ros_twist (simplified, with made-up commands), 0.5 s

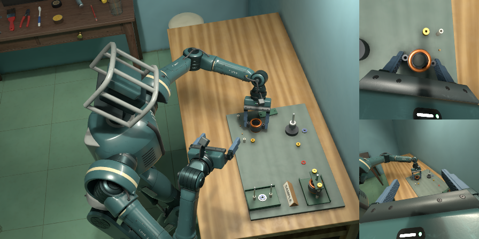R 385 -49 432, 22 94 -25, 96 -17 21, 110. L 455 364 37, 1 -47 -88, -100 -2 0, 78. Base. Camera 596 -992 1635, -22 63 -75, 97 23 -10

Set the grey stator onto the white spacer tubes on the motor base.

right_twist: {linear: {x: 0.000, y: 0.000, z: 0.000}, angular: {x: 0.00, y: 0.00, z: 0.00}}
right_gripper: {position: 0.110}
left_twist: {linear: {x: 0.021, y: -0.110, z: 0.084}, angular: {x: 0.00, y: 0.01, z: 0.12}}
left_gripper: {position: 0.069}
cmd_vel: {linear: {x: 0.000, y: 0.000}, angular: {z: 0.000}}
